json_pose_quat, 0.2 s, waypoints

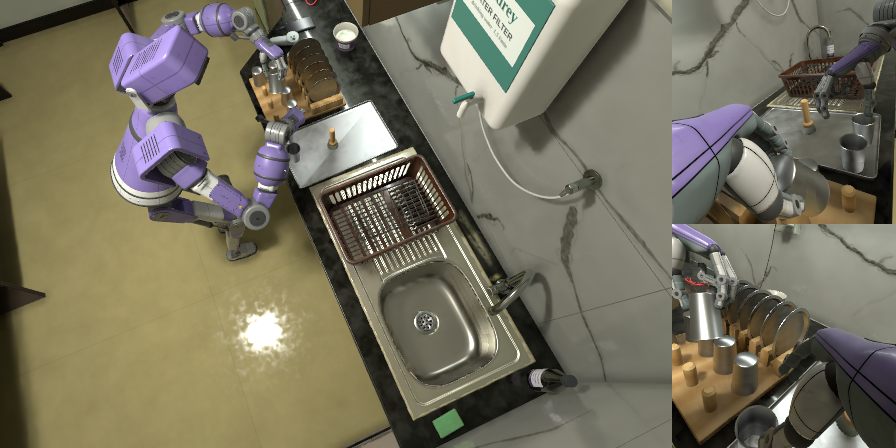R 455 -57 991, -8 40 -91, 90 42 11, 68, tips 15 5 125, 24 89 125, 7 89 126, -10 40 66. L 474 146 1025, -14 -40 -91, -71 68 -19, 40, tips 15 -17 124, 24 -72 126, 6 -73 126, -10 -42 56. Base. Camera 288 -969 2293, 12 33 -94, 92 -39 -2
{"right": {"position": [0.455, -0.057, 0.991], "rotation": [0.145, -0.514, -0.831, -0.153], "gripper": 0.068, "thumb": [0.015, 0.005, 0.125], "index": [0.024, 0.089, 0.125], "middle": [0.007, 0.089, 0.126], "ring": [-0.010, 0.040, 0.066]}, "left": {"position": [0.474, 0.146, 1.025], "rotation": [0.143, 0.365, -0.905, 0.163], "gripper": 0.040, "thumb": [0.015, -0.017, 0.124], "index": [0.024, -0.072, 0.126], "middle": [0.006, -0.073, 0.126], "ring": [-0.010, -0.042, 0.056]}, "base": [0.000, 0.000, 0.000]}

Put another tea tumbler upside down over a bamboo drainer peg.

{"right": {"position": [0.448, -0.051, 0.982], "rotation": [0.096, -0.498, -0.856, -0.100], "gripper": 0.069, "ring": [-0.010, 0.041, 0.065]}, "left": {"position": [0.455, 0.165, 1.015], "rotation": [0.094, 0.333, -0.932, 0.109], "gripper": 0.025, "thumb": [0.016, -0.033, 0.122], "index": [0.023, -0.064, 0.124], "middle": [0.006, -0.064, 0.124]}}
